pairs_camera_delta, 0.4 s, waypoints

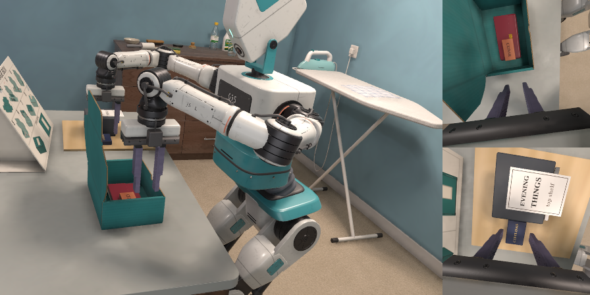R -434 -64 1566, -14 92 36, 93 -1 37, 72. L -183 94 1032, -14 92 37, 91 -3 42, 36. Base. Camera 625, 14 -92 -37

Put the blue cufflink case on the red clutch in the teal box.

R: position x=-4 y=+26 z=+7 rotation rx=+0.1 ry=-0.5 rz=-0.2 | L: position x=+0 y=+0 z=+0 | base forward=+0 left=+0 turn_left=+0.0
